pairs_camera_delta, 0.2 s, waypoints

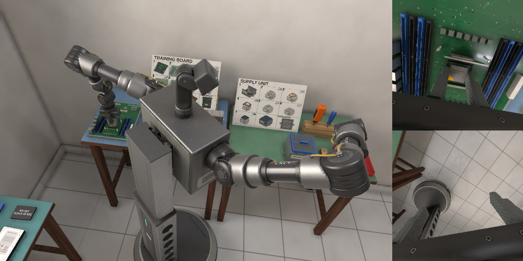R 523 199 1106, -5 69 73, 62 59 -52, 110. L -504 -41 1721, -4 69 72, 99 13 -6, 29. Base. Camera 2129, 4 -69 -73

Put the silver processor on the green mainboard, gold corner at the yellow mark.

R: position x=+0 y=+0 z=+0 | L: position x=+0 y=+2 z=+2 grip=-4 | base forward=+0 left=+0 turn_left=+0.0
